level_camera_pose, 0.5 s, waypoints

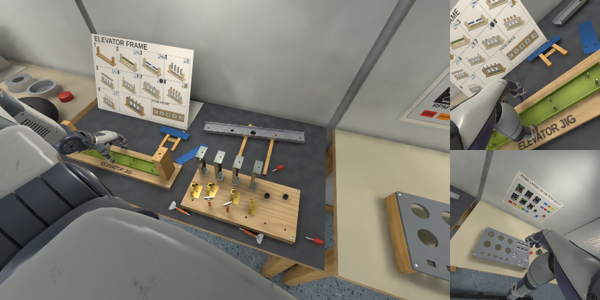R 580 142 -54, 0 100 0, 56 0 83, 96, tips 15 -12 123, 21 106 124, 4 106 125, -13 107 122, -28 104 102. L -430 633 479, -1 100 1, -30 0 -95, 57, tips 15 -11 124, 24 -82 125, 6 -83 126, -10 -40 66, -21 -39 59. Base. Camera 699, 0 79 62, 100 0 0
R645536237500600500556500583096t500500500i500500500m500500500r500500500l500500500 L392658370499600501470500405057t500500500i500500500m500500500r500500500l500500500 B500500500

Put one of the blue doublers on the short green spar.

R645536236 L393645369499600501469500405057
